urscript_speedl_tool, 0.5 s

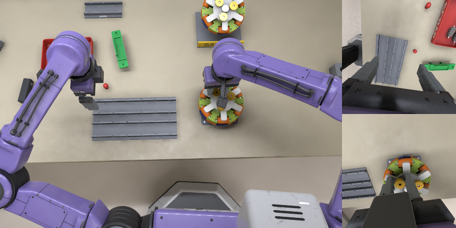R 140 864 337, 0 100 0, 100 0 9, 32. L -216 786 306, 0 100 0, -3 0 100, 94. Base. Camera 963, 0 96 29, 100 0 0

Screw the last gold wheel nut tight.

speedl(in_tool([-0.004, -0.010, 0.000, -0.01, -0.01, -1.11]), a=5) # right
rq_move(168) # right
speedl(in_tool([0.000, 0.000, 0.000, 0.00, 0.00, 0.00]), a=5) # left
rq_move(0) # left
set_base([0.000, 0.000, 0.000])
